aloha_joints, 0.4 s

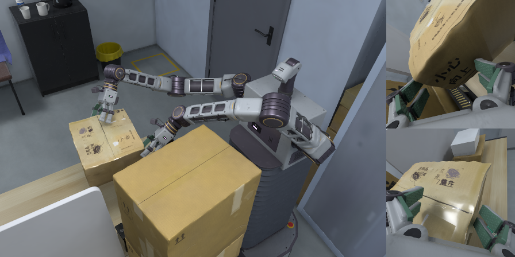R joints 67 46 -28 73 -101 81 18, 767 -380 439, 59 46 -66, 9 -85 -52, 112. L joints 140 -10 -131 88 -92 46 65, 662 -149 387, 79 -6 -61, -38 -82 -42, 107. Torso joints 328. Camera 1049 777 1468, -41 -60 -68, -84 54 3
[2.445, -0.167, -2.279, 1.533, -1.604, 0.810, 1.133, 0.96, 1.176, 0.810, -0.494, 1.282, -1.757, 1.417, 0.319, 1.00, 0.328]

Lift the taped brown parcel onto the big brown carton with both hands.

[2.432, -0.206, -2.275, 1.494, -1.599, 0.827, 1.088, 0.89, 1.160, 0.800, -0.483, 1.310, -1.734, 1.407, 0.387, 1.00, 0.371]
